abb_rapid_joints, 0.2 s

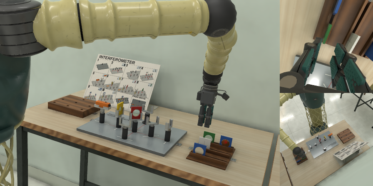R joints 103 40 47 77 110 60 -80, 866 -364 104, 0 0 -100, -95 -31 0, 30. Torso joints 823. Base. Camera -358 -963 590, 75 60 -28, 64 -76 9
MoveAbsJ [102.9,39.7,47.0,77.4,109.9,59.5,-79.8], vmax, fine, tool0;
g_MoveTo 30.0;
Set_torso [823.1];
Set_base [0.0,0.0,0.0];

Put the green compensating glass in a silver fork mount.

MoveAbsJ [100.1,39.1,47.0,73.2,110.4,58.2,-79.3], vmax, fine, tool0;
